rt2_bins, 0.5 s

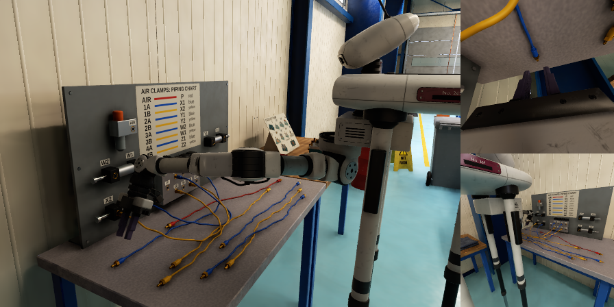R 788 425 952, 2 50 -87, -100 5 1, 26. Base. Camera 63 1070 1443, 46 -85 -24, -88 -48 1

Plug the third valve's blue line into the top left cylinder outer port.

0 126 140 107 128 130 139 194 128 128 128
